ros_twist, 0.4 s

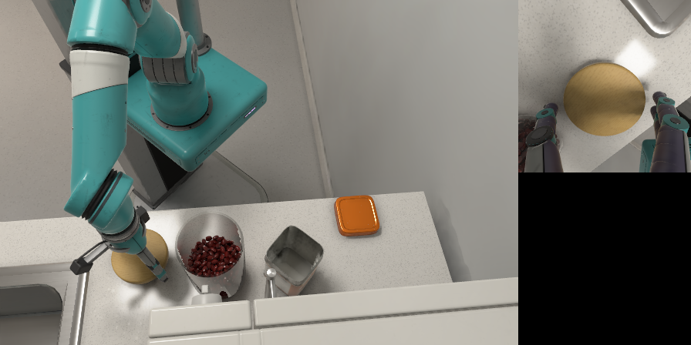R 285 -313 33, -1 -5 -100, -100 1 1, 106, tips 0 -63 122, 10 62 123, -10 62 123. Camera 580 -340 714, -31 37 -88, 76 65 1

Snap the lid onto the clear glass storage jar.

twist: {linear: {x: 0.001, y: -0.001, z: -0.019}, angular: {x: 0.00, y: 0.00, z: 0.00}}
gripper: {position: 0.102}
thumb: {thumb_x: 0.000, thumb_y: 0.012, thumb_z: 0.000}
index: {index_x: 0.000, index_y: -0.012, index_z: 0.000}
middle: {middle_x: 0.000, middle_y: -0.012, middle_z: 0.000}
